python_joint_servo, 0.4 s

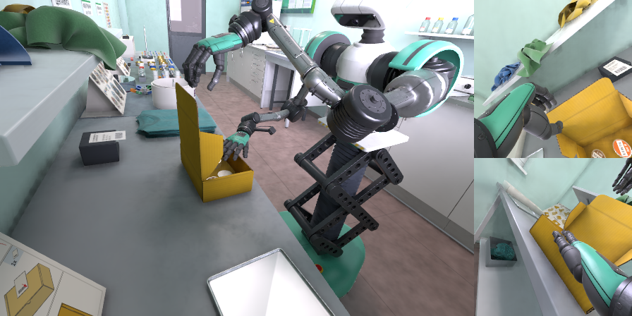R joints 7 26 -23 112 57 -37 -38, 472 -34 781, 34 38 -86, 53 68 51, 30, tips 56 104 75, 33 144 93, 4 154 101, -18 145 98, -41 123 85. L joints 85 19 -53 95 27 -100 56, 613 53 1101, 25 4 -97, -96 -14 -26, 36, tips 15 -22 124, 21 -72 125, 4 -73 125, -12 -74 121, -27 -76 109. Torso joints 224. Base. Camera 733 662 1244, -31 -81 -50, -95 32 7
right.servo_j([0.117, 0.454, -0.393, 1.952, 0.993, -0.650, -0.657])
right.gripper.move(0.030)
right.move_thumb(0.056, 0.104, 0.075)
right.move_index(0.033, 0.144, 0.093)
right.move_middle(0.004, 0.154, 0.101)
right.move_ring(-0.018, 0.145, 0.098)
right.move_little(-0.041, 0.123, 0.085)
left.servo_j([1.482, 0.334, -0.928, 1.658, 0.471, -1.749, 0.977])
left.gripper.move(0.036)
left.move_thumb(0.015, -0.022, 0.124)
left.move_index(0.021, -0.072, 0.125)
left.move_middle(0.004, -0.073, 0.125)
left.move_ring(-0.012, -0.074, 0.121)
left.move_little(-0.027, -0.076, 0.109)
torso.move(0.224)
base.move(0.000, 0.000, 0.000)

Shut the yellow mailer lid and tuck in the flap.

right.servo_j([0.127, 0.455, -0.406, 1.922, 1.032, -0.651, -0.684])
right.move_index(0.028, 0.144, 0.097)
right.move_middle(0.004, 0.153, 0.102)
right.move_ring(-0.018, 0.145, 0.097)
right.move_little(-0.040, 0.123, 0.084)
left.servo_j([1.512, 0.290, -0.928, 1.515, 0.458, -1.661, 0.931])
left.gripper.move(0.038)
left.move_thumb(0.015, -0.020, 0.124)
left.move_index(0.021, -0.073, 0.125)
